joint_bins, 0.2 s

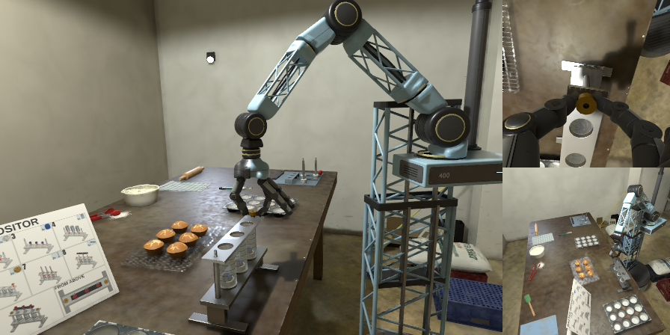R joints 102 40 21 103 -21 40 -141, 102 -667 215, 0 -1 -100, 32 95 -1, 27, tips 0 -27 175, 30 125 157, 0 24 178, -30 124 157. Torso joints 720. Base. Camera 1129 -757 566, -98 8 -20, 9 100 -3

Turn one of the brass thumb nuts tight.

125 127 124 128 132 127 142 15 128 140 124 128 124 131 128 110 119 128 124 131 128 128 128 128
